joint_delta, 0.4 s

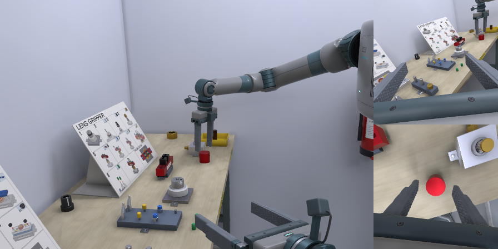R joints 58 50 -62 91 67 -90 -108, 641 -382 72, 6 -3 -100, -58 -81 -1, 74. L joints 4 39 22 88 -63 77 -79, 578 429 199, 56 -83 -7, -83 -55 -11, 128. Torso joints 779. Base. Camera 615 1040 551, 7 -96 -26, -100 -6 -5

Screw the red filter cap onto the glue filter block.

R504487502463530485487500 B500500500
